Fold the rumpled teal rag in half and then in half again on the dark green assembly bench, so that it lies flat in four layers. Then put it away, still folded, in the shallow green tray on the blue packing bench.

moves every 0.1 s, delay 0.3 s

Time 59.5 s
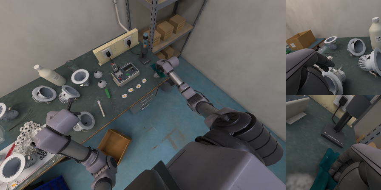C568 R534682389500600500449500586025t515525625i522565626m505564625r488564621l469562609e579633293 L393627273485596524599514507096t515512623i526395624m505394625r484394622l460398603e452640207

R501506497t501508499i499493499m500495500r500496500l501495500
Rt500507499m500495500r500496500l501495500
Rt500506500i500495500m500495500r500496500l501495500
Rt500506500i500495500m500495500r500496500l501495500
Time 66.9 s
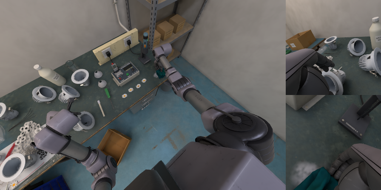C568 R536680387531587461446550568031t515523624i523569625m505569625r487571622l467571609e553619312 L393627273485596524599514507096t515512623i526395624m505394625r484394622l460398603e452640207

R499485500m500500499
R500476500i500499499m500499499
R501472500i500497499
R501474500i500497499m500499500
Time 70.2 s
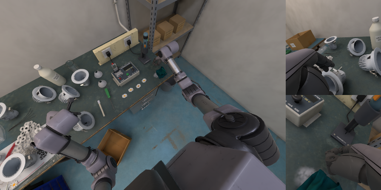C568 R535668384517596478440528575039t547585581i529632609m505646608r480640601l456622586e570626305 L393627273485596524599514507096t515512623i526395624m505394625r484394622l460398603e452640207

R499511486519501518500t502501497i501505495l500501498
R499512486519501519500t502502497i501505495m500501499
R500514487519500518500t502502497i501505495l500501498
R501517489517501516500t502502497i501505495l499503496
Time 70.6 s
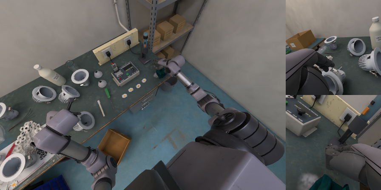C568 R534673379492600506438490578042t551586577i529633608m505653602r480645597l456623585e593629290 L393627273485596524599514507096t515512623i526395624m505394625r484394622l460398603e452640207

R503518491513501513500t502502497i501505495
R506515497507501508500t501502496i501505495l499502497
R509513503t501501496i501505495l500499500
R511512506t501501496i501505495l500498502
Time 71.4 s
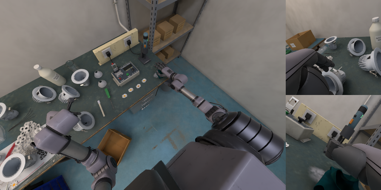C568 R537684376465587534448452570042t555590569i530642598m505653602r480645597l456623584e603632274 L393627273485596524599514507096t515512623i526395624m505394625r484394622l460398603e452640207

R510513506
R509512505
R507510504
R505506502
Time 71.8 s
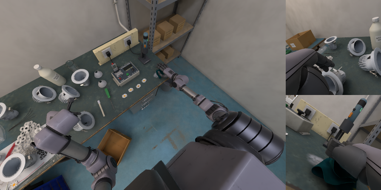C568 R541689378465587534448452570043t555591568i530643596m505653602r480645597l456622585e603631276 L393627273485596524599514507096t515512623i526395624m505394625r484394622l460398603e452640207

R502502501
hold
hold
R499505500
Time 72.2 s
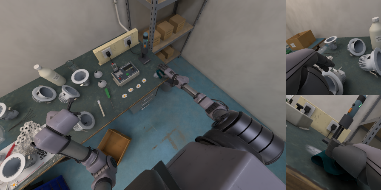C568 R544693380465587534447452570042t555591568i530643597m505653602r480645597l456622585e603630279 L393627273485596524599514507096t515512623i526395624m505394625r484394622l460398603e452640207

R499509500500499500500t501501500
R495510497t502501500
R492509494
R490509491t499500500
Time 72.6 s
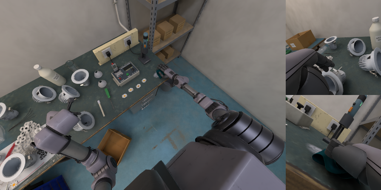C568 R544694380465587533447452570042t555591568i530643597m505653602r480645597l456622585e603630279 L393627273485596524599514507096t515512623i526395624m505394625r484394622l460398603e452640207

R489509491
R490508492
R491508492
R493507494t501500500
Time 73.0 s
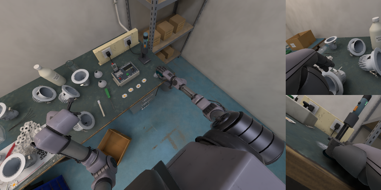C568 R540698377465587533447452570042t556591568i530643597m505653602r480645597l456622585e600632278 L393627273485596524599514507096t515512623i526395624m505394625r484394622l460398603e452640207

R494506495t502500500
R497504497500500500500t504501501
Rl500499502
Rt503500502l501498503
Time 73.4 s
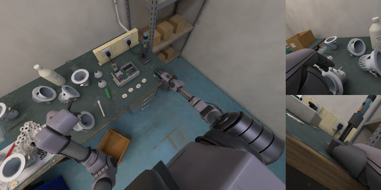C568 R537701374464587533447452570041t555592568i530643597m505653602r480645597l456622584e597635275 L393627273485596524599514507096t515512623i526395624m505394625r484394622l460398603e452640207

Rt503499503l501497504
R499496498t504499503l501496504
R500487498t504499503l501496504
R500477499t498500498l500501498
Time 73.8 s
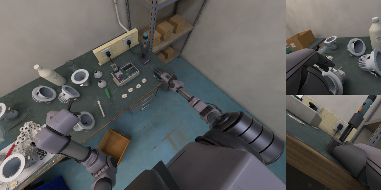C568 R536701374464587534447451570040t559593569i530643597m505653602r480645597l456623585e597635275 L393627273485596524599514507096t515512623i526395624m505394625r484394622l460398603e452640207

R500470501t498500498
R500470501l499503497
R500476500t498500499
R500487500t495499498
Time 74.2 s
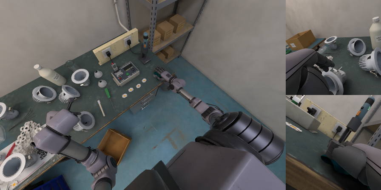C568 R536694374464587533447452570041t561592570i530643597m505653602r480645597l456620587e599635273 L393627273485596524599514507096t515512623i526395624m505394625r484394622l460398603e452640207

R500495500
R499499500
Rt499500500
hold
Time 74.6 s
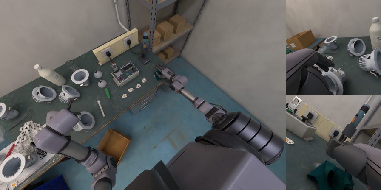C568 R537685374465587533447452570042t557591568i530643597m505653602r480645597l456622585e603632272 L393627273485596524599514507096t515512623i526395624m505394625r484394622l460398603e452640207

hold
R496501495
R492503490t501500500
R489504485500500499500
R488505484t500500499
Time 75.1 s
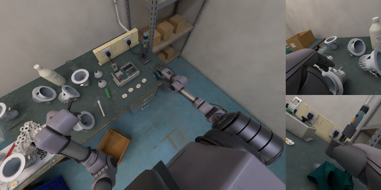C568 R536685374465587533447452570042t555591568i530643597m505653602r480645597l456622585e603633272 L393627273485596524599514507096t515512623i526395624m505394625r484394622l460398603e452640207

R488505483500500499500t499500500
R487505483
R487506484500501499500
R488508485t501500500
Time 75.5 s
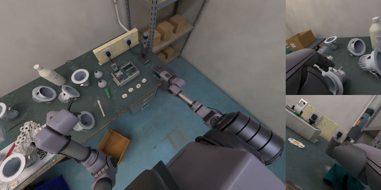C568 R532687367466588534447452570042t555591567i530643597m505653602r480645597l456622585e600635267 L393627273485596524599514507096t515512623i526395624m505394625r484394622l460398603e452640207

R491513488t502500500
R494517492
R493517493t499500500
R490513492
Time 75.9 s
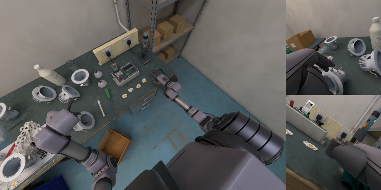C568 R527690361467588534447453570042t555591568i530643597m505653602r480645597l456622585e595639260 L393627273485596524599514507096t515512623i526395624m505394625r484394622l460398603e452640207

R490511492
R491509493
R494507495t501500500
R496506496t502500500
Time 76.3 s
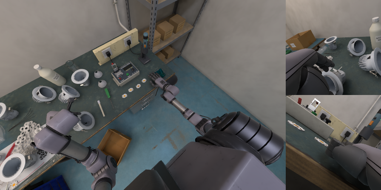C568 R523697357467588534447453570042t555591568i530643597m505653602r480645597l456622585e590642257 L393627273485596524599514507096t515512623i526395624m505394625r484394622l460398603e452640207

hold
Rt499500500
hold
R500499500
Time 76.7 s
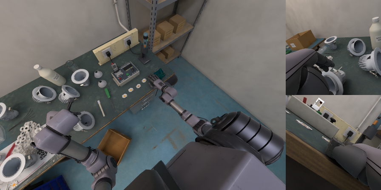C568 R521700355467588534447453570042t556591568i530643597m505653602r480645597l456622585e586643255 L393627273485596524599514507096t515512623i526395624m505394625r484394622l460398603e452640207

R500492500
R501483500t501500500
R504475503t502500500
R508472507
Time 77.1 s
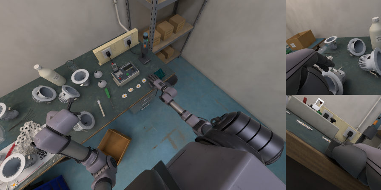C568 R521699355467588534447453570042t554591568i530643597m505653602r480645597l456622585e586643255 L393627273485596524599514507096t515512623i526395624m505394625r484394622l460398603e452640207

R511474510t499500500
R512479510
R507489505
R502496501
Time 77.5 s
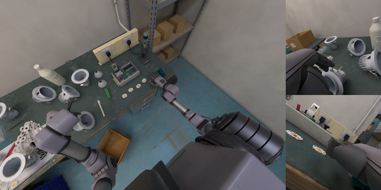C568 R523689357467588534447453570042t556591568i530643597m505653602r480645597l456622585e591641256 L393627273485596524599514507096t515512623i526395624m505394625r484394622l460398603e452640207

R499500500t501500500
Rt502500500
R500499501499500499500t508496506i498485515m500479517r502477518l502492509
R502489503496505497500t511484520i494450529m500448523r504456525l505476520
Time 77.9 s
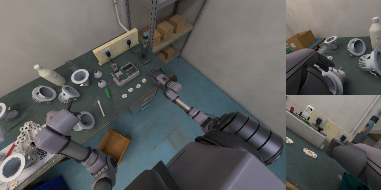C568 R525684359467588534447453570042t554591568i530643597m505653602r480645597l456622585e597639259 L393627273485596524599514507096t515512623i526395624m505394625r484394622l460398603e452640207

R504479507493512496500t503470536
R505473510491516494500t481460544
R506471511491518494500t451461538i499488502r501492501
R507472511490521494500t454474522i499494500m500495500r500495500l501497501
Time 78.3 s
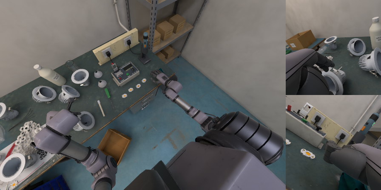C568 R526682360471590532449457575018t564583579i527613620m505618623r483614618l459608599e597639259 L393627273485596524599514507096t515512623i526395624m505394625r484394622l460398603e452640207

R507478510490523495500i500495500m500494500r500495500l501497502
R505487509491525498500i500495500m500494500r500495500l500498501
R505496508492527500500i499495500m500494500r500495500
R506500507493528500500i500495500m500494500r500495500
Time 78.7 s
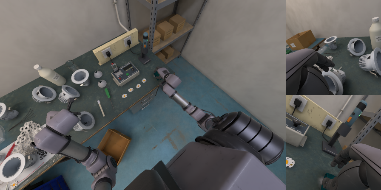C568 R530670364487596524470473591040t520540624i524590625m505599625r485599622l461597606e593640264 L393627273485596524599514507096t515512623i526395624m505394625r484394622l460398603e452640207

R506500507493529500500i500495500m500495500r500495500l501497501
R506500507493529500500i500495500m500495500r500495500l501496502
R506500508493528500500i500495500m500495500r500495500l501497501
R506501508493528500500t500496500i500495500m500495500r500495500l500498501
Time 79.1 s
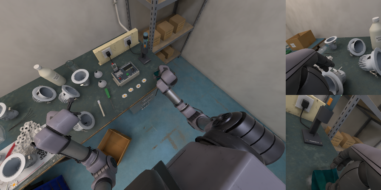C568 R533668367495598517509484598035t515538624i524584625m505592625r485593622l462596606e580643268 L393627273485596524599514507096t515512623i526395624m505394625r484394622l460398603e452640207

R506501508492529500500i500495500m500495500r500495500l501496502
R505502508492529500500t500496500i500495500m500495500r500495500l501493502
R505504507493527500500t500496500i500495500m500495500r500495500l501496501
R504513504496521500500t500496500i500495500m500495500r500495500l501497500
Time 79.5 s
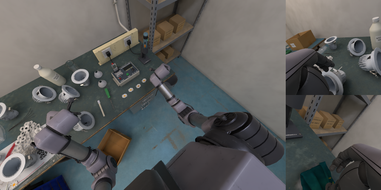C568 R536668370499600508549494587031t515536624i523578625m505586625r486586622l462592608e566643275 L393627273485596524599514507096t515512623i526395624m505394625r484394622l460398603e452640207

R502522501498513500500t500495500i500495500m500495500r500495500l501496500
R500525499t500496500i500495500m500495500r500495500l501495500
R499521500500501500500t500497500i500495500m500495500r500495500l501495500
R500515501t500497500i500495500m500496500r500495500l501496500
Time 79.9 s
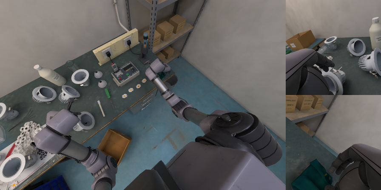C568 R538672372500600500576500565030t515531624i523572625m505580625r486580622l464586609e556640284 L393627273485596524599514507096t515512623i526395624m505394625r484394622l460398603e452640207

R500510500i500495500m500496500r500495500l501496500
R500506500t500498500i500495500m500496500r500495500l501496500
Rt500498500i500495500m500496500r500495500l501496500
Ri500495500m500496500r500495500l501496500
